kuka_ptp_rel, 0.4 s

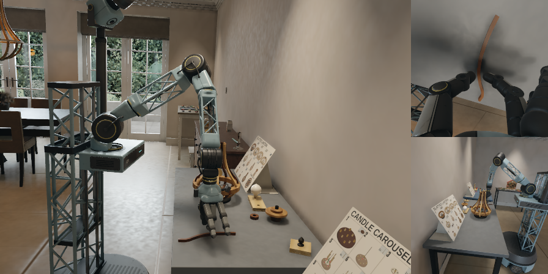R joints -13 51 -46 119 63 40 -16, 574 -226 62, 0 0 -100, 49 -87 0, 15, tips 0 -20 175, 30 125 157, 0 18 178, -30 125 157. Torso joints 493. Base. Camera 655 -1475 674, -8 98 -20, 99 10 5

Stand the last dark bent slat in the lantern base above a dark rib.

PTP_REL {A1 0.57, A2 0.50, A3 0.72, A4 -0.09, A5 0.67, A6 -0.52, A7 -0.59}
GRIP(15.4)
